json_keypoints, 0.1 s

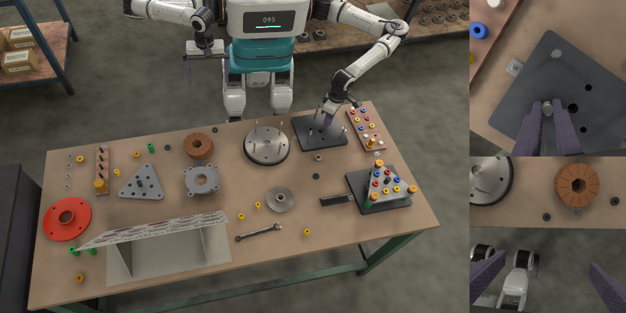R 362 -252 240, 0 0 -100, 0 -100 0, 128. L 449 238 33, 0 0 -100, 77 -64 0, 16. Base. Camera 1304 -212 1157, -54 4 -84, 6 100 0
{"right": {"points": [361.9, -252.1, 359.8, 361.9, -178.0, 239.9, 361.7, -326.0, 239.7]}, "left": {"points": [448.3, 237.3, 152.5, 462.5, 225.9, 32.5, 434.6, 249.3, 32.5]}, "base": [0.0, 0.0, 0.000]}

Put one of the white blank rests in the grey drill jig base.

{"right": {"points": [361.9, -252.0, 359.9, 362.0, -177.9, 239.9, 361.8, -325.9, 239.8]}, "left": {"points": [448.4, 237.2, 152.5, 467.2, 221.9, 32.5, 430.2, 253.0, 32.5]}, "base": [-0.1, 0.1, 0.000]}
